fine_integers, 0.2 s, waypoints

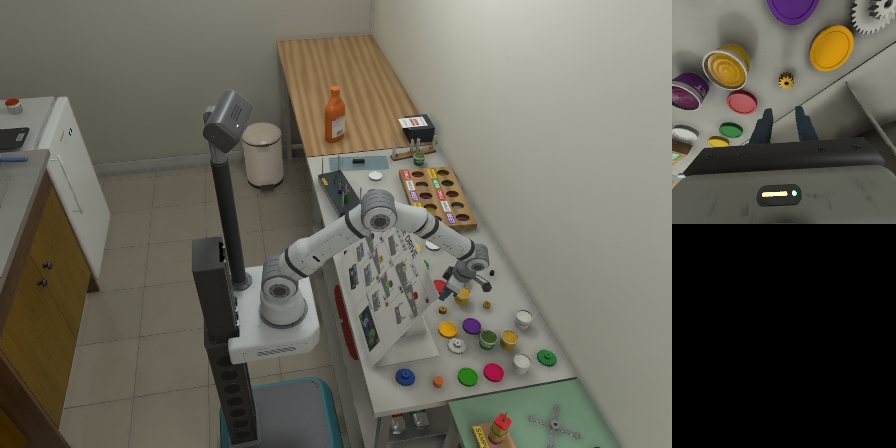R 607 -59 90, -25 21 -95, -63 -77 -1, 32. Base. Camera -1 -1125 1462, 15 72 -67, 98 -20 1
60711,-5862,8954,-28178,10026,4619,3176,0,0,0

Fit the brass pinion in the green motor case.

60681,-6762,7525,-28552,9187,4687,3176,2,0,-1
